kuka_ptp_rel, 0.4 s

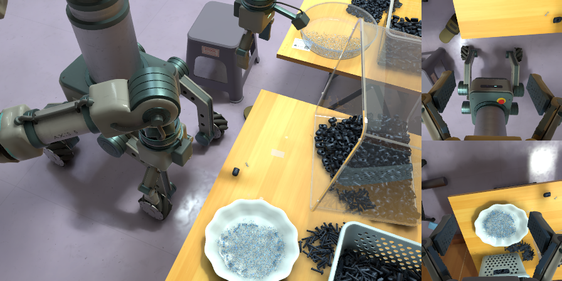R joints 51 62 -38 115 69 -100 40, 460 -346 199, -2 0 -100, 0 100 0, 96. L joints 79 19 -72 108 67 -105 82, 451 10 212, -2 0 -100, 0 -100 0, 96. Torso joints 141. Camera 737 -632 841, -32 50 -81, 86 50 -3

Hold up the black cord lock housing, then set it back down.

R: PTP_REL {A1 -0.85, A2 0.07, A3 5.73, A4 3.04, A5 -0.23, A6 -1.82, A7 0.41}
L: PTP_REL {A1 -3.29, A2 -2.70, A3 7.77, A4 2.87, A5 -5.39, A6 -8.35, A7 -0.96}
SET_torso({t1 -31.6})
